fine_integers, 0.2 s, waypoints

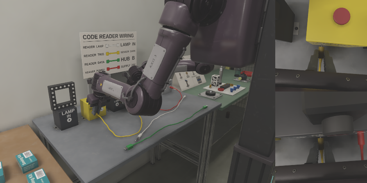R 576 31 54, 40 0 -92, 1 -100 0, 12. L 575 238 54, 40 1 -92, 1 -100 0, 12. Base. Camera -232 684 476, 70 -64 -32, -68 -74 0
57625,3099,5372,30746,157,6420,1219,57457,23800,5403,-30700,-108,-6406,1222,0,0,0

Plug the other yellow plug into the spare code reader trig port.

59132,3031,5432,30706,-24,6587,0,58879,23764,5521,-30727,-244,-6560,0,20,3,-4
